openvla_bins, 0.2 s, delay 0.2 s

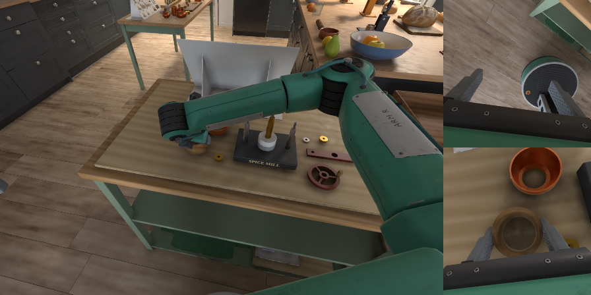R -85 -28 677, 11 15 98, 98 15 -14, 73. L -489 83 383, 0 69 72, 98 -15 15, 110. Base. Camera 526, 0 -69 -72

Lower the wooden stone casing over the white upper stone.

145 108 106 128 128 128 146 128 128 128 128 128 128 255 128 128 128
